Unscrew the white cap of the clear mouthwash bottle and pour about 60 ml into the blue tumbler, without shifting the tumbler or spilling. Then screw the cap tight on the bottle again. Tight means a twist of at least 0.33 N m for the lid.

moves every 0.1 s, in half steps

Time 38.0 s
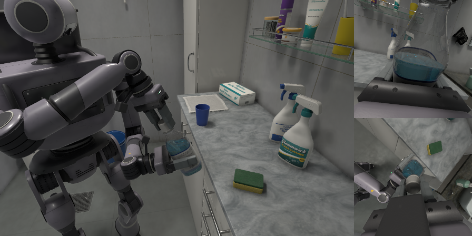C530 R490581380542591502583462458036e413557337 L512607381597478512512497401073e446630444

hold
R500498500490476500500
R500498500477448499500
R500498500465424498500
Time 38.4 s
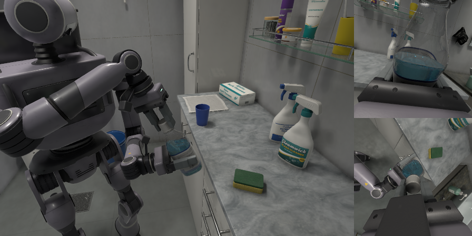C530 R490581380542591502590459484036e413556336 L512607381597478513512498401073e446630444

R498498500458408497500
R498498502454402496500
R498498502454400496500
R498498502454400498500
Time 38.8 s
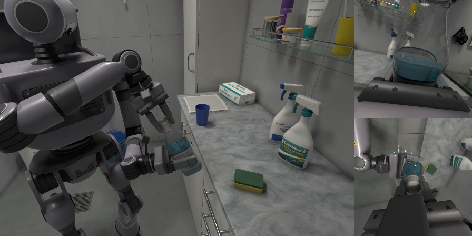C530 R489581380542591502573465558036e412552335 L512607381597478513512497401073e446630444

R500498500454400498500
R500498500456400497500
R498498500456400495500
R498498500456400495500
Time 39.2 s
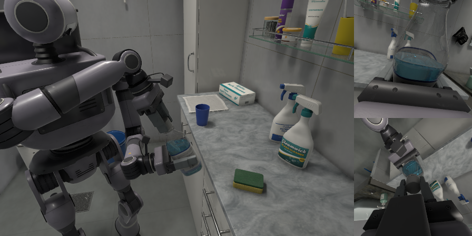C530 R489581380542591502513491599036e412549335 L512607381597478512512498401073e446630444

R498498500454400496500
R500498502454400498500
R498498502454400498500
R498498502454400498500
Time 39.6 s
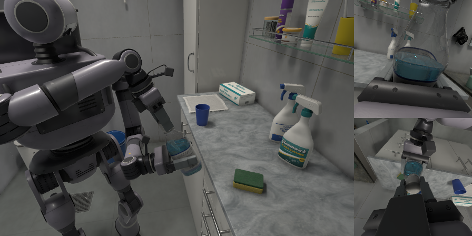C530 R489581380542591502445524580036e411547335 L512607381597478512512498401073e446630444

R498498500454398496500
R498498500456400497500
R498498500454400498500
R500498502454400498500
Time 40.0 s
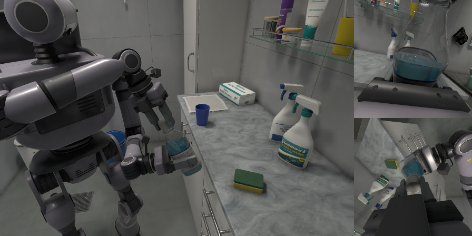C530 R489581380542591502411541523036e411545334 L512607381597478512512498401073e446630444

R498498502454400498500
R498498500454400496500
R498498500454400496500
R500496500454400498500
